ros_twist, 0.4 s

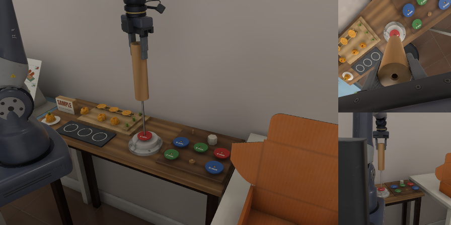R 461 -63 377, 0 0 -100, 0 -100 0, 49. Camera -52 -792 648, 58 65 -49, 74 -67 -2

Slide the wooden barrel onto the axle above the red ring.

twist: {linear: {x: -0.001, y: -0.001, z: -0.207}, angular: {x: 0.00, y: 0.00, z: 0.00}}
gripper: {position: 0.039}
